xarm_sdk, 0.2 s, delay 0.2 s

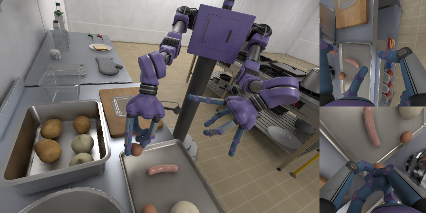R 911 -231 83, 45 10 -89, 73 -61 30, 34, tips 0 -10 175, -14 0 154, -1 44 192, 25 0 113. L 758 2 121, 7 -61 -79, -97 13 -19, 45, tips 0 33 179, 144 0 159, 0 -32 179, -144 0 159. Camera 1248 -158 510, -81 -8 -58, -23 96 18
right.set_servo_cartesian([910.8, -231.1, 82.7, 161.5, -20.2, 56.7])
right.set_gripper_position(150)
right.move_thumb(0.0, -10.0, 175.4)
right.move_index(-14.1, -0.1, 153.6)
right.move_middle(-1.3, 43.9, 191.9)
right.move_ring(25.2, -0.1, 113.2)
left.set_servo_cartesian([758.3, 1.7, 120.5, -166.4, -35.4, -105.7])
left.set_gripper_position(196)
left.move_thumb(0.0, 32.7, 179.0)
left.move_index(144.5, 0.0, 159.0)
left.move_middle(0.0, -32.1, 178.6)
left.move_ring(-144.5, 0.0, 159.0)

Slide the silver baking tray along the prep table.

right.set_servo_cartesian([892.2, -278.1, 155.7, 164.7, -19.4, 45.3])
right.set_gripper_position(84)
right.move_thumb(0.0, -3.8, 171.7)
right.move_index(-16.4, 0.0, 151.8)
right.move_middle(-0.9, 31.8, 189.8)
right.move_ring(25.7, -0.1, 113.8)
left.set_servo_cartesian([758.3, 1.8, 120.6, -166.4, -35.3, -105.6])
left.set_gripper_position(194)
left.move_thumb(0.0, 32.3, 178.3)
left.move_index(146.2, 0.0, 157.2)
left.move_middle(0.0, -32.2, 179.0)
left.move_ring(-146.3, 0.0, 157.2)
